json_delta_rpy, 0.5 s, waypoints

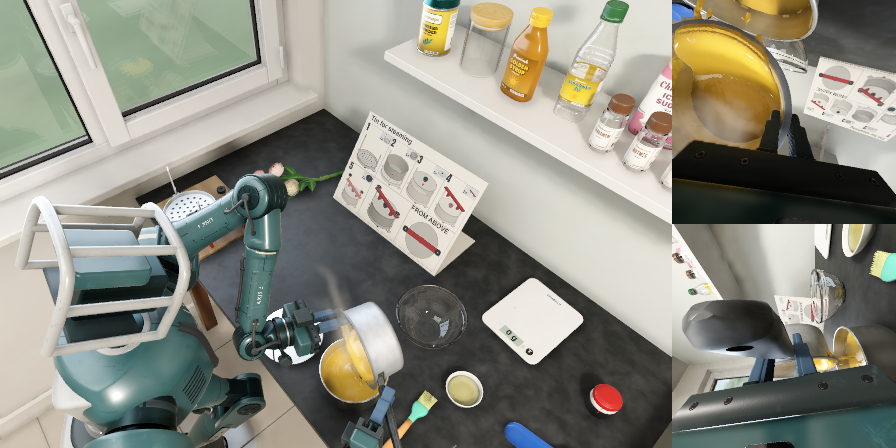R 493 -134 175, 61 79 5, 7 2 -100, 25. L 437 61 169, 96 21 -16, -22 97 -5, 13. Base. Camera 323 -476 1091, 12 66 -75, 98 -17 1

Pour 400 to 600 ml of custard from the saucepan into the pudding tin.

{"right": {"position": {"x": -1.1, "y": 2.7, "z": 3.4}, "rotation": {"roll": 1.2, "pitch": 0.3, "yaw": 0.1}, "grip": 0.00}, "left": {"position": {"x": 1.7, "y": 2.6, "z": -0.8}, "rotation": {"roll": 1.0, "pitch": 0.6, "yaw": 1.6}, "grip": 0.00}, "base": {"forward": 0.0, "left": 0.1, "turn_left": 0.0}}
